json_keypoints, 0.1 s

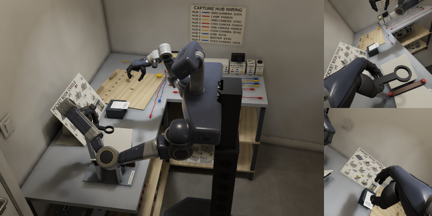R 402 -301 380, 34 0 -94, 94 1 34, 38, tips 15 20 124, 24 73 125, 7 73 125, -10 40 66, -22 39 60. L 544 18 280, -20 -1 -98, -7 100 0, 15, tips 15 -30 124, 23 -60 126, 6 -61 125, -10 -43 56, -22 -42 51. Base. Camera -48 1128 1260, 17 -79 -60, -98 -17 -5
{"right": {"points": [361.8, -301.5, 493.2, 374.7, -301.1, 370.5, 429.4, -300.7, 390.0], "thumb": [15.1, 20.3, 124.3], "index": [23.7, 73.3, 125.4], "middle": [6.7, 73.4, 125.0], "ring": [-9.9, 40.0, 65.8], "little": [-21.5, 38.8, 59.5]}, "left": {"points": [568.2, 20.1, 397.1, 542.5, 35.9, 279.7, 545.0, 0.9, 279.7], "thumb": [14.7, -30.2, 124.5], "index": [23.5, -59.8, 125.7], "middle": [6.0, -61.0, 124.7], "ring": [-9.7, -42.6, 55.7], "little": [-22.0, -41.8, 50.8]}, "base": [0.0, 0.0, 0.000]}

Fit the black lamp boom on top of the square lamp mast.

{"right": {"points": [362.0, -301.5, 493.1, 375.1, -301.1, 370.4, 429.5, -300.8, 389.8], "thumb": [15.2, 20.0, 124.3], "ring": [-9.9, 40.1, 65.7], "little": [-21.3, 38.8, 59.5]}, "left": {"points": [568.6, 20.2, 392.5, 543.3, 28.5, 275.1, 544.8, 8.4, 275.1], "thumb": [17.0, -45.8, 120.2], "index": [21.9, -50.0, 122.5], "middle": [6.3, -55.7, 122.2], "ring": [-9.8, -42.8, 55.4], "little": [-21.3, -41.0, 51.6]}, "base": [0.2, 0.2, 0.000]}
